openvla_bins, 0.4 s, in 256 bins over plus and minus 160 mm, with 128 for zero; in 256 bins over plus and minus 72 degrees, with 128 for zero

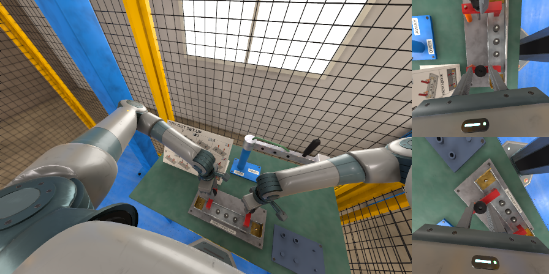R 211 337 644, 0 68 74, -94 25 -23, 37. L 39 274 686, 19 71 68, -30 70 -65, 47. Base. Camera 1668, 0 -68 -73

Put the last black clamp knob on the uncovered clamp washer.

128 128 128 128 128 128 54 129 105 127 122 89 97 99 128 128 128
